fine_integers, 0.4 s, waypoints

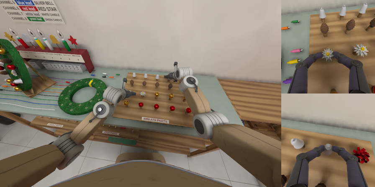R 670 -230 53, 70 1 -71, 1 -100 0, 16, tips 0 -16 145, 0 16 146. L 522 79 48, 69 -17 -71, -24 -97 0, 28, tips 0 22 145, 0 -23 146. Base. Head 0 50. Camera 101 -1 541, 64 0 -77, 0 -100 0
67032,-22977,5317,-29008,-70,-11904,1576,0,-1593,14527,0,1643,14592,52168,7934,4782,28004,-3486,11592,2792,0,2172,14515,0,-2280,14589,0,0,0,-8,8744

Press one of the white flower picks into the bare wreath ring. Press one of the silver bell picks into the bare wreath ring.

67042,-23003,6602,-29007,-72,-11908,76,0,1572,12611,0,-2829,11470,52184,7994,5984,28007,-3482,11594,1276,0,-1128,12815,0,2420,11703,7,-11,0,-3,8742
